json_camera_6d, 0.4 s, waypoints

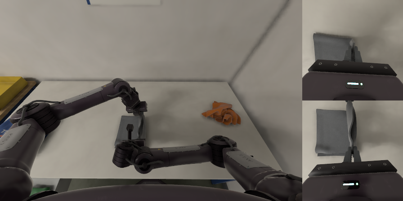R -67 215 613, 15 11 98, 98 -11 -13, 6. L -64 77 726, 16 41 90, 99 -10 -13, 7. Base. Head 0 50. Camera 1514, 0 -64 -77
{"right": {"position": [-0.067, 0.215, 0.613], "rotation": [-0.091, -0.988, 0.125, 0.985, -0.108, -0.135], "gripper": 0.006}, "left": {"position": [-0.064, 0.077, 0.726], "rotation": [-0.039, -0.907, 0.420, 0.986, -0.104, -0.134], "gripper": 0.007}, "base": [0.000, 0.000, 0.000], "head": [-0.001, 0.872]}

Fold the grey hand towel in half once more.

{"right": {"position": [-0.065, 0.215, 0.613], "rotation": [-0.091, -0.988, 0.126, 0.985, -0.108, -0.135], "gripper": 0.005}, "left": {"position": [-0.062, 0.077, 0.726], "rotation": [-0.040, -0.906, 0.421, 0.986, -0.104, -0.132], "gripper": 0.004}, "base": [0.000, 0.000, 0.000], "head": [-0.009, 0.873]}
